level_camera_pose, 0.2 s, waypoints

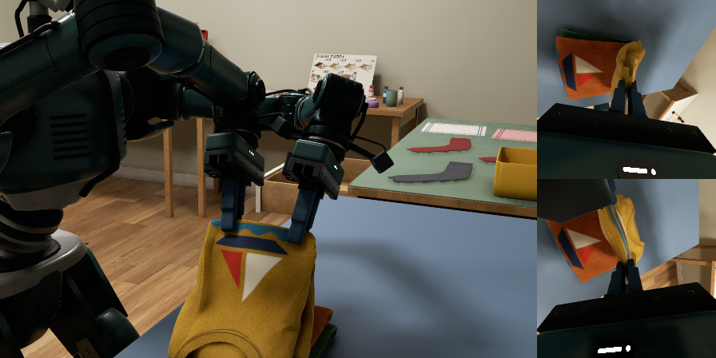R -50 280 822, -4 84 -54, -39 -52 -76, 6. L 43 283 782, -28 85 -44, -33 -51 -79, 7. Base. Camera 1262, 0 25 97, 100 -1 0
R488570455496584446461448424006 L511571445472585456467449421007 B500500500

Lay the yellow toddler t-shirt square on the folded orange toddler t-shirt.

R488572458495583445462447424004 L512572447472585456467448421005
